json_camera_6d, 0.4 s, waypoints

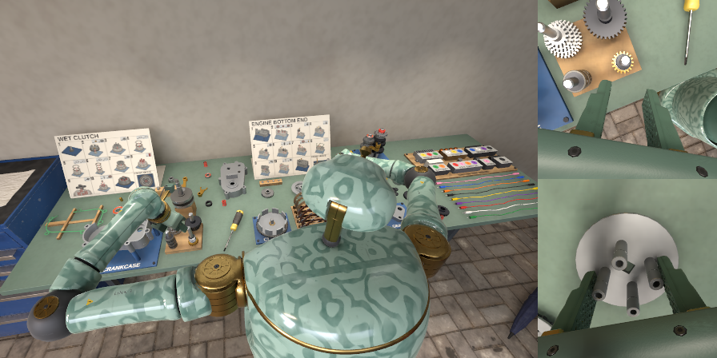R 327 73 1171, 2 74 67, 73 45 -51, 60. L -313 167 858, 15 50 86, 90 28 -32, 33. Base. Camera 865, -1 -75 -67
{"right": {"position": [0.327, 0.073, 1.171], "rotation": [0.682, -0.501, 0.532, 0.731, 0.449, -0.514], "gripper": 0.060}, "left": {"position": [-0.313, 0.167, 0.858], "rotation": [0.400, -0.821, 0.407, 0.905, 0.283, -0.319], "gripper": 0.033}, "base": [0.000, 0.000, 0.000]}

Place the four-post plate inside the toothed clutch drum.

{"right": {"position": [0.326, 0.073, 1.170], "rotation": [0.682, -0.502, 0.532, 0.731, 0.447, -0.515], "gripper": 0.050}, "left": {"position": [-0.313, 0.167, 0.858], "rotation": [0.400, -0.821, 0.407, 0.905, 0.283, -0.319], "gripper": 0.033}, "base": [0.000, 0.000, 0.000]}
